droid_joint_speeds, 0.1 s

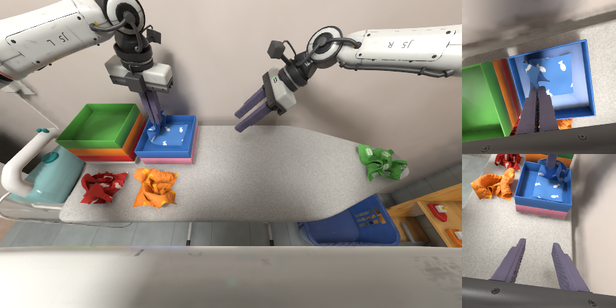R joints 105 37 -112 92 -46 48 126, 502 -27 1008, 0 65 -76, 100 0 1, 50. L joints 93 38 -84 90 -94 104 -133, 508 233 1010, 1 15 -99, -7 -99 -15, 3. Torso joints 382. Base. Head 0 55. Camera 142 0 1340, 57 0 -82, 0 -100 0

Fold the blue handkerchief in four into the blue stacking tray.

[0.00, 0.00, 0.00, 0.00, 0.00, 0.00, -0.01, 0.61, -0.03, -0.09, -0.01, -0.02, -0.02, -0.03, 0.07, 1.00, 0.000, 0.000, 0.000, 0.00, 0.00, 0.00]
